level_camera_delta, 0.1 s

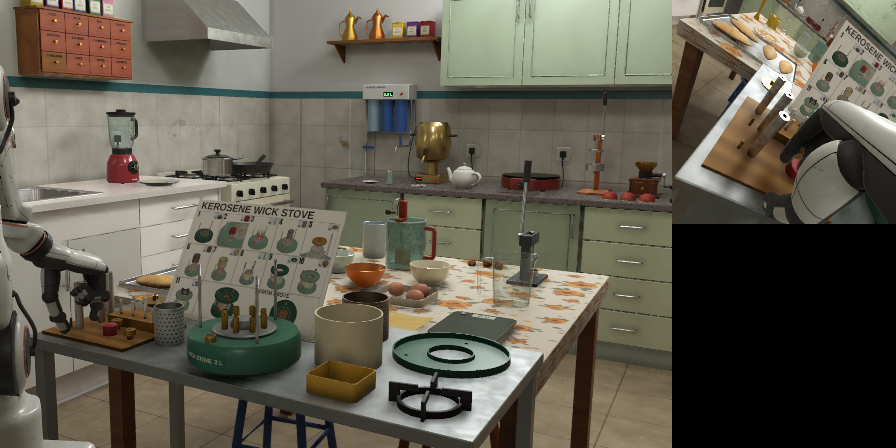R -537 435 1455, 6 99 12, 57 -14 81, 30, tips 21 31 176, 21 102 178, 9 61 106, -14 57 94, -31 55 84. Base. Camera 483, 0 15 99, 100 -1 0

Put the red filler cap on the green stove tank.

R514486504496513503500t500500500i500499500m500500500r500500500l501500500 B500500500
